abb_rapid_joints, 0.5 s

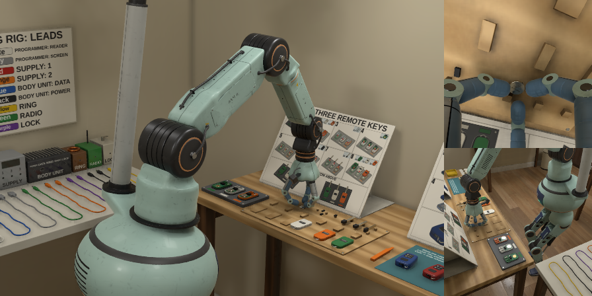R joints -26 49 86 -5 39 -69, 497 250 10, 0 0 -100, -14 99 0, 21, tips 0 -19 133, 16 9 133, -16 9 133. Torso joints 287. Base. Camera -509 -1327 770, 40 87 -30, 91 -41 2
MoveAbsJ [-25.5,49.3,85.6,-5.0,38.7,-68.8], vmax, fine, tool0;
g_MoveTo 21.2;
Set_thumb [0.0,-18.7,132.8];
Set_index [16.3,9.3,132.8];
Set_middle [-15.8,9.3,132.8];
Set_torso [286.6];
Set_base [0.0,0.0,0.0];

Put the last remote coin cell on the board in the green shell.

MoveAbsJ [-25.5,50.4,85.2,-5.1,37.9,-68.7], vmax, fine, tool0;
g_MoveTo 21.4;
Set_thumb [0.0,-18.7,132.7];
Set_index [15.9,8.9,132.7];
Set_middle [-15.4,8.9,132.7];
Set_base [0.0,-0.1,0.0];
